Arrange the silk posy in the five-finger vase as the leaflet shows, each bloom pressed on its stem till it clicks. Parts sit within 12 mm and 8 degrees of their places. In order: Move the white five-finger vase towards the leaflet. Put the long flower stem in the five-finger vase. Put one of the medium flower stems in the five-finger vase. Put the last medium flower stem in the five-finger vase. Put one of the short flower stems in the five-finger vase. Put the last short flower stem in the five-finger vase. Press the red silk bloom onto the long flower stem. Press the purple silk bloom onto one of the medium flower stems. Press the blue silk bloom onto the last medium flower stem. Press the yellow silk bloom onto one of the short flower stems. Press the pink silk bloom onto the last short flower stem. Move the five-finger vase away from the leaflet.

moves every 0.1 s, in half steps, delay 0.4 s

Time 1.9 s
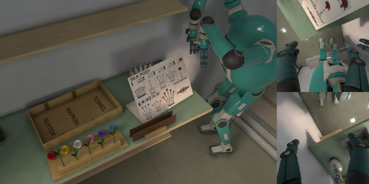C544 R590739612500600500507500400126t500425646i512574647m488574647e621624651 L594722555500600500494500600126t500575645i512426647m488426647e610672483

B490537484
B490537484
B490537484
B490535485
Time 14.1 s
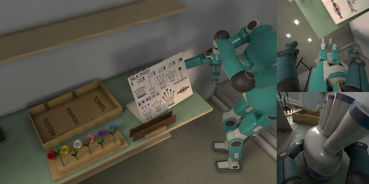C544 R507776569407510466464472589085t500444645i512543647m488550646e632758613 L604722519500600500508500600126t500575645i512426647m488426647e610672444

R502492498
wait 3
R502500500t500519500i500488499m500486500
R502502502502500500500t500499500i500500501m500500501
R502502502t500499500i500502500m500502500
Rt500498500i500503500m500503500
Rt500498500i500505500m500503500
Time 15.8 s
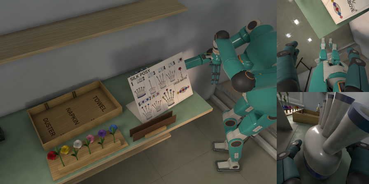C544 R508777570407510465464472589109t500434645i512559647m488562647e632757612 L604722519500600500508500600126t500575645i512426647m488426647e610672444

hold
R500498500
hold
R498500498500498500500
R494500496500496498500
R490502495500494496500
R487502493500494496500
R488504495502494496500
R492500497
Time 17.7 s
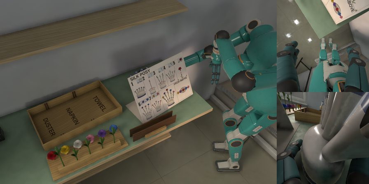C544 R505778568409514460458473586108t500437646i512562647m488562647e627752613 L604722519500600500508500600126t500575645i512426647m488426647e610672444

R502500500t500505500i500495500m500495500
hold
R500502500i500495500m500495500
Rt500503500i500495500m500495500
Ri500495500m500495500
Rt500502500i500495500m500495500
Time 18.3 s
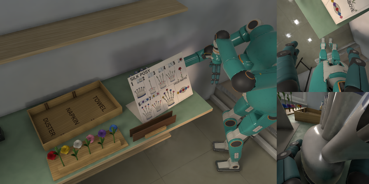C544 R505778568409514460458473586106t500437646i512561647m488561647e627752613 L604722519500600500508500600126t500575645i512426647m488426647e610672444

Rt500503500i500494500m500495500
Rt500503500i500494500m500495500
Rt500504500i500494500m500500501
Rt500505500m500495500
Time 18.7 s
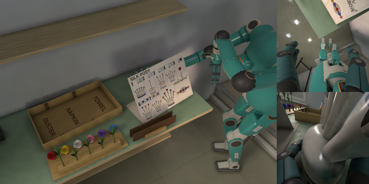C544 R505779568409514460458473586095t500442646i512555646m488555647e627752613 L604722519500600500508500600126t500575645i512426647m488426647e610672444

Rt500517500i500487500m500486500
R500498500t500529498i500478499m500476499
R500492500t500532497i500475498m500474498
R500484500t500534496i500473497m500472497
R500478498
R502472498
R502466498i500475498m500474498
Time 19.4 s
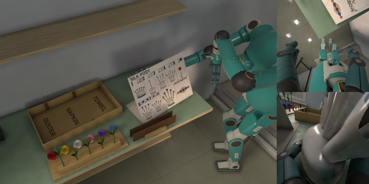C544 R505778568409514460458473586088t500445646i512550646m488552647e627752613 L604722519500600500508500600126t500575645i512426647m488426647e610672444

R502470498
R502476498
hold
hold
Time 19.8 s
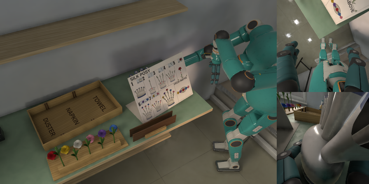C544 R505777568409515460458473586086t500445645i512548646m488550646e627751616 L604722519500600500508500600126t500575645i512426647m488426647e610672444

hold
hold
hold
hold
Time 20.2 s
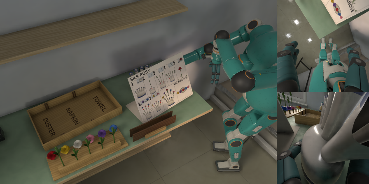C544 R505773568409514460458473586086t500445645i512548646m488550646e626750618 L604722519500600500508500600126t500575645i512426647m488426647e610672444

R504494498
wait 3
R513494511
R528492522
R547492537
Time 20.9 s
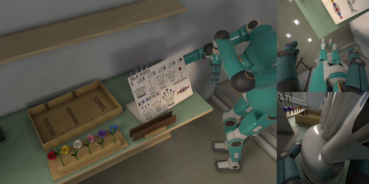C544 R505773568409514460458473586086t500445645i512548646m488550646e627750618 L604722519500600500508500600126t500575645i512426647m488426647e610672444

R559490546500502502500
R570488553
R574486553500502502500e564512576
R578486553498502502500e567510571
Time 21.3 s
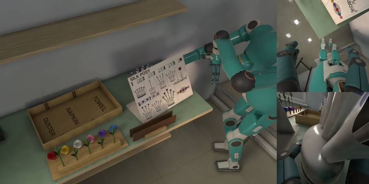C544 R507773570409514460458473586086t500445645i512548646m488550646e629751622 L604722519500600500508500600126t500575645i512426647m488426647e610672444

R580488552498504502500e571510565
R582490552500504500500e576510559
R584488550500504500500e582508552
R586488552500504502500e586504548
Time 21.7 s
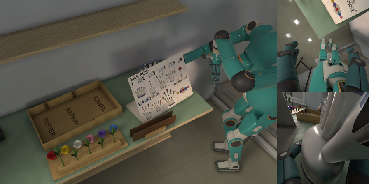C544 R521772581409514462460472587086t500445645i512548646m488550646e641755637 L604722519500600500508500600126t500575645i512426647m488426647e610672444

R586492552498504502500e587502542
R578492547498504502500e583500534
R567490539500504502500e572498525
R550490528e553498516
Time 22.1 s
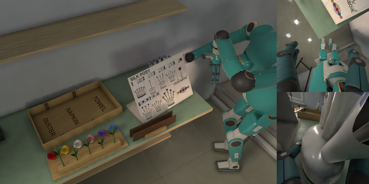C544 R539771593407515465462473588086t500445645i512548647m488550646e658757650 L604722519500600500508500600126t500575645i512426647m488426647e610672444

R533492518e535498510
R517494507e516498505
R504492502e504498502
Re498500500
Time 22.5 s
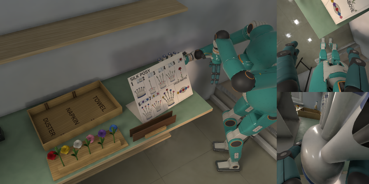C544 R555771603406514468465473590086t500445645i512548646m488550646e676757658 L604722519500600500508500600126t500575645i512426647m488426647e610672444

Re498500500
hold
hold
hold
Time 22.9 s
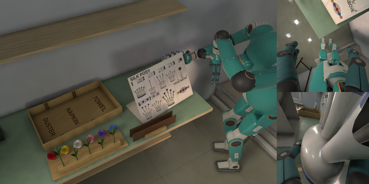C544 R560771606406514468466472590086t500445645i512548647m488550646e681757659 L604722519500600500508500600126t500575645i512426647m488426647e610672444

B500501499
B499504497
B497507495
B496510494
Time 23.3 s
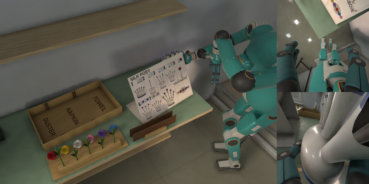C544 R560771606406514468466472590086t500445645i512548647m488550646e681757659 L604722519500600500508500600126t500575645i512426647m488426647e610672444

B495513492
B494515489
B493518487
B492521486
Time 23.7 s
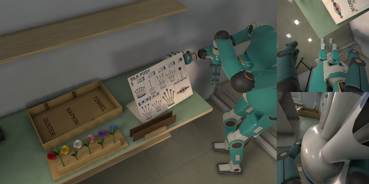C544 R561771605406514469467472590086t500445645i512548647m488550646e682757657 L604722518500600500509500600126t500575645i512426647m488426647e609672444

B491523485
B490525483
B489528481
B489530480
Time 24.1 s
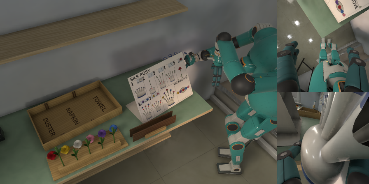C544 R565771602405514473470472591086t500445645i512548647m488550646e688757651 L606722514500600500513500599126t500575645i512426647m488426647e608672440

B488532479
B487533478
B487535476
B487536475
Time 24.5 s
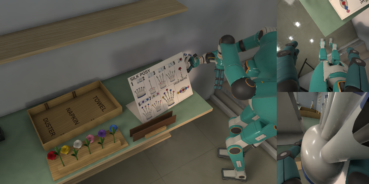C544 R571771598404514477474472592086t500445645i512548647m488550646e697757640 L608722508500600500517500599126t500575645i512426647m488426647e607672433

B486537475
B485538475
B485540474
B485540473
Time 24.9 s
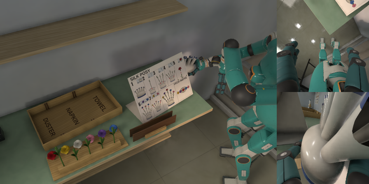C544 R580771591402514483480472594086t500445645i512548647m488550646e707757625 L610722499500600500524500597126t500575645i512426647m488426647e604672424

B485540473
B485540473
B485540473
B486540473
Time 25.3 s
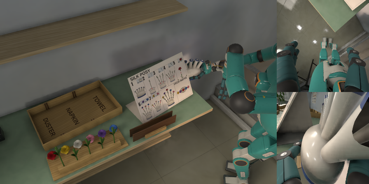C544 R590771582401514492488472595086t500445645i512548647m488550646e719757606 L612722487500600500532500595126t500575645i512426647m488426647e600672414

B486540473
B486539474
B486538475
R502494499 B486536475
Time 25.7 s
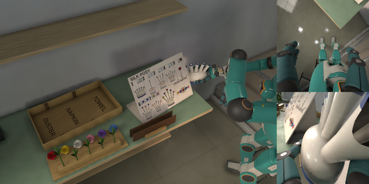C544 R598771572401514500496472596086t500445645i512548647m488550646e729757586 L613722476500600500540500592126t500575645i512426647m488426647e594672405

B486535476
B487534477
B488532479
B489530480
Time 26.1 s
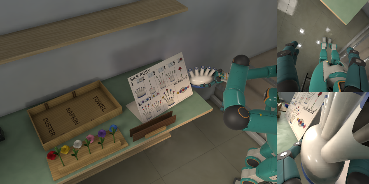C544 R605771562401514508504472596086t500445645i512548647m488550646e737757566 L612722465500600500547500588126t500575645i512426647m488426647e588672396

B489528481
B490526482
B491524484
B492521486
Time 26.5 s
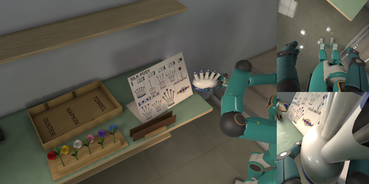C544 R611771553402514515510472596086t500445645i512548647m488550646e743757548 L611722456500600500553500585126t500575645i512426647m488426647e583672388

B493518487
B494516489
B495513491
B496510493
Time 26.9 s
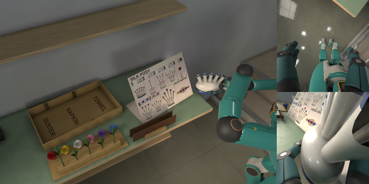C544 R615771547403514519515472595086t500445645i512548647m488550646e747757533 L611722450500600500557500582126t500575645i512426647m488426647e578672382

B497508495
B498505497
hold
hold
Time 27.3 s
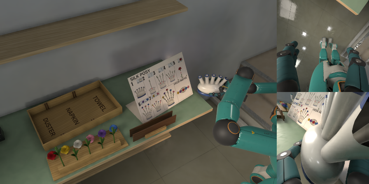C544 R618771542404514523518472594086t500445645i512548647m488550646e748757524 L610722445500600500560500580126t500575645i512426647m488426647e575672379

hold
R495494486500496500500
R486492471500490500500
R477490452500484500500
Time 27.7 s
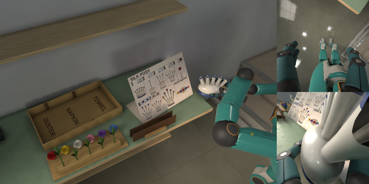C544 R618771541404514524519472594086t500445645i512548647m488550646e749757521 L609722444500600500560500580126t500575645i512426647m488426647e574672378

R470490443501478502500
R460492435498474501500
R449494438498476501500
R440494442500476500500
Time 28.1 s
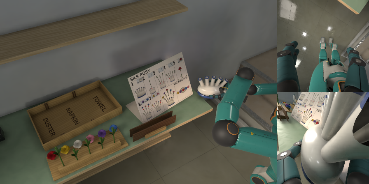C544 R616771537403514519514472595086t500445645i512548647m488550646e748757522 L609722444500600500560500580126t500575645i512426647m488426647e574672378

R433498450500478500500
R427496459501480502500
R423498463500482500500
R423496467500482500500
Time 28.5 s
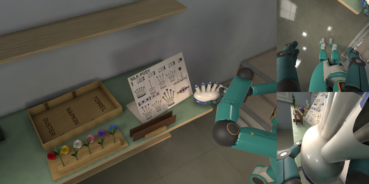C544 R606771523401514501497473596086t500445645i512548647m488550646e740755526 L609722444500600500560500580126t500575645i512426647m488426647e574672378

R425496469500484500500
R438502476500488500500
R453506480500490500500
R469510488500494500500
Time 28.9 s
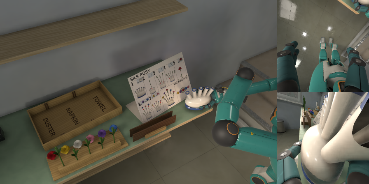C544 R590772514402514487483473595086t500445645i512548647m488550646e723753530 L609722444500600500560500580126t500575645i512426647m488426647e574672378

R481506491
R492502496
hold
hold
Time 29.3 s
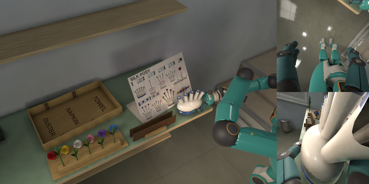C544 R577775509404514478475473593086t500445645i512548647m488550647e707750530 L609722444500600500560500580126t500575645i512426647m488426647e574672378

hold
hold
R501496502
R501500502498498501500
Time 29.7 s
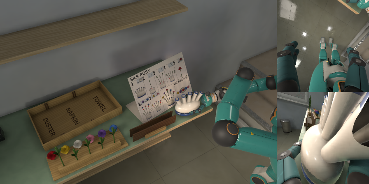C544 R575776508404514478474473593086t500445645i512548647m488550646e704751529 L609722444500600500560500580126t500575645i512426647m488426647e574672378

R502502499
R502500499
R502498499501500502500
R502498499
R502500499
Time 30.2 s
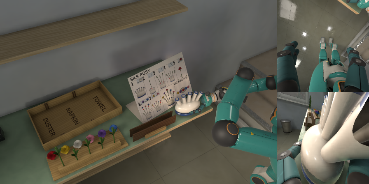C544 R575777509404514477474473593086t500445645i512548647m488550646e704751529 L609722444500600500560500580126t500575645i512426647m488426647e574672378

R502500499
R502500499
R502502499
R502504499
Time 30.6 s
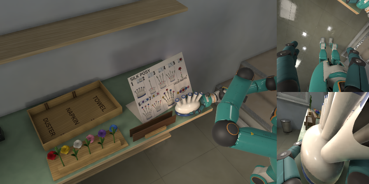C544 R575778508404513477474473593086t500445645i512548647m488550646e704751528 L609722444500600500560500580126t500575645i512426647m488426647e574672378

R502506499
R502494499
hold
hold
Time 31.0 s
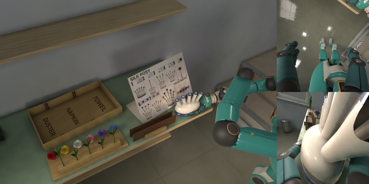C544 R575778508404513477474472593086t500445645i512548647m488550646e704752527 L609722444500600500560500580126t500575645i512426647m488426647e574672378

hold
hold
hold
hold
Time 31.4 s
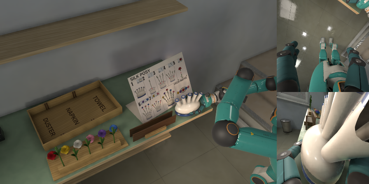C544 R575778508404514477474472593086t500445645i512548647m488550647e704752528 L609722444500600500560500580126t500575645i512426647m488426647e574673378

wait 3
R500500500500500500500t500523499i500483499m500482499 L497496500500492500500t500494500i500506500m500506500
Rt500505500i500496500m500496500 L493490500500484500500t500488500i500512500m500512500
R500502500t500499500i500501500m500501500 L487486502500474500500t500488500i500512500m500512500
Rt500498500i500502500m500503500 L481482501500466500500t500490500i500511500m500511500
Rt500497500i500503500m500503500 L478478501500460500500t500493500i500511500m500511500
Rt500496500i500506500m500505500 L477478502500456500500t500495500i500511500m500511500
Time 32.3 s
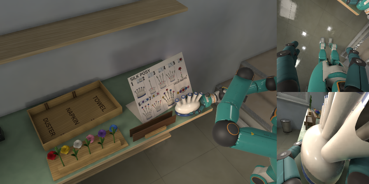C544 R575778508404513477474472592087t500445645i512548647m488550647e704752527 L609721444500600500557500582125t500572646i512429647m488429647e574672378

Rt500490500i500513500m500512500 L476478505500456500500t500495500i500511500m500511500
Rt500493500i500511500m500509500 L476476505500456500500t500494500i500511500m500511500
Rt500497500 L477476502501456502500t500493500i500511500m500511500
L477476502501456502500t500492500i500511500m500511500
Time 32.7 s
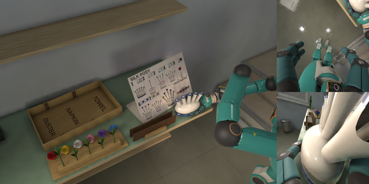C544 R575778508404513477474472593093t500442645i512551647m488553646e704752527 L605717445500600500534500594098t500559646i512444647m488444647e575670377

L477476502500456500500t500491500i500512500m500512500
R504500502 L478476504500456500500t500491500i500512500m500512500e508480497
R520498507 L478476504500456500500t500491500i500512500m500512500
R538494514 L478476504500456500500t500491500i500512500m500512500
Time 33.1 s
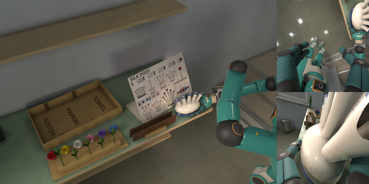C544 R575779508404513477474473593110t500435645i512562647m488563647e704752527 L600713446500600500501500600078t500553646i512457647m488457647e575668375

R557490523 L477476502500456500500t500489500i500513500m500513500
R572486526 L477478502498456501500t500488500i500506500m500506500
R581482529 L478476504498456501500t500488500i500506500m500506500
R583478531 L478476504501458502500t500487500i500504500m500504500
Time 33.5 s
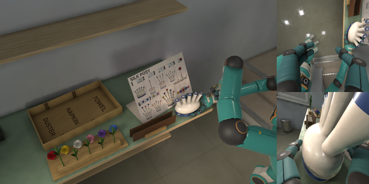C544 R578779509404514477474473593110t500436645i512563647m488563647e706752528 L595708446500600500468500595055t500542646i512470647m488470647e577664374

R566482526 L478480504501460502500t500496499i500504499m500504499
R545488517 L480482503500464500500t500488496i500511497m500510497
R522494509 L486486501500474500500t500497499i500501499m500501499
L490490500500482500500t500490497i500506498m500506498
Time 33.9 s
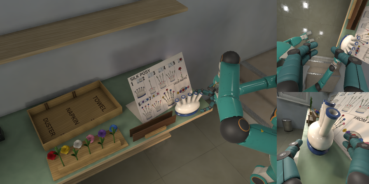C544 R594775515404514477474472593110t500436645i512563647m488563647e720749533 L590702447500600500438500579032t500529646i512479647m488479647e578662375

L496494501500490500500t500501501i500496501m500496501
Lt500498500i500501500m500501500
Lt500502502i500496502m500496502
Li500497501m500497501
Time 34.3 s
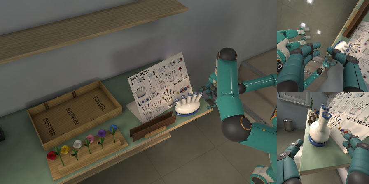C544 R602773518404514477474472593110t500436645i512563647m488563647e731746535 L586699448500600500422500562017t500520644i512486645m488485645e579660375

hold
hold
R498500501
hold
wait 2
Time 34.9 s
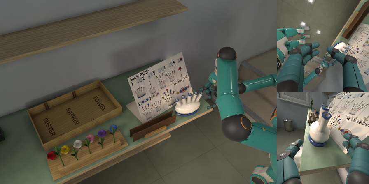C544 R602773518404514477474472593110t500436645i512563647m488563647e731746535 L586699448500600500420500560019t500519645i512483647m488483647e579660375

R507488502508492501500t500510500i500492500m500491500
R515474504520482500500t500513500i500488500m500488500
R522458506534470502500i500488500m500488500
R528448507545460504500t500507500i500488500m500488500
R526450508551454502500t500504500i500488500m500488500
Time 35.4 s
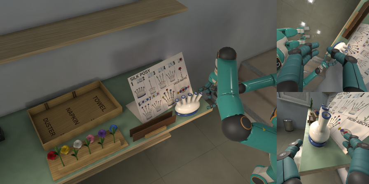C544 R602773518404513477474472593110t500436645i512563647m488563647e731746535 L586699448500600500420500560020t500519645i512482647m488482647e579660375

R522460506556450501500t500504500i500488500m500488500e474402529
R514468502556450501500t500506500i500488500m500488500
R509476498554450502500t500508500i500488500m500488500
R504478495552448504500t500509500i500488500m500488500
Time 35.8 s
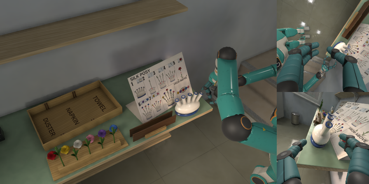C544 R607765519410519462457451576085t500448645i512550647m488550647e730729544 L586699448500600500420500560020t500519645i512482647m488482647e579660375

R501474492551446505500t500509500i500488500m500488500
R500470487550446508500t500512500i500488500m500488500
R502466486549444509500t500512500i500489500m500489500
R504460485549444509500t500512500i500495500m500495500
